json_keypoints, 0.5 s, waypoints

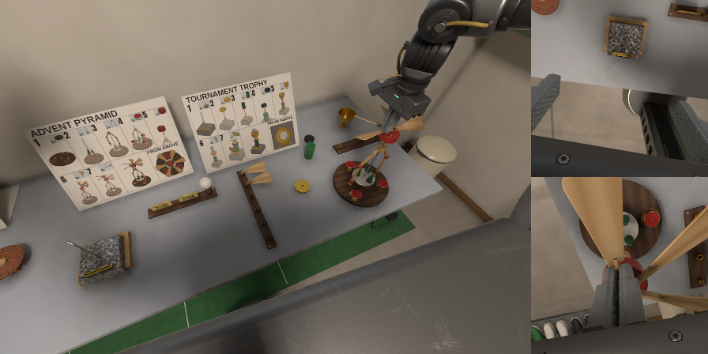R 476 -491 1063, 0 -5 -100, 100 4 -1, 3. L 471 423 1249, 0 0 -100, 0 -100 0, 110. Base. Head -17 54. Camera 120 -21 1491, 56 -17 -81, -30 -96 0
{"right": {"points": [476.3, -485.0, 1183.2, 464.5, -491.0, 1063.3, 487.2, -490.0, 1063.2]}, "left": {"points": [470.8, 422.6, 1369.2, 470.8, 357.6, 1249.2, 470.8, 487.6, 1249.2]}, "base": [0.0, 0.0, 0.000], "head": [-0.300, 0.950]}

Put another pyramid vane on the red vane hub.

{"right": {"points": [476.3, -485.1, 1175.1, 465.9, -491.0, 1055.3, 485.8, -490.1, 1055.2]}, "left": {"points": [470.8, 422.7, 1369.2, 470.8, 357.7, 1249.2, 470.8, 487.7, 1249.2]}}
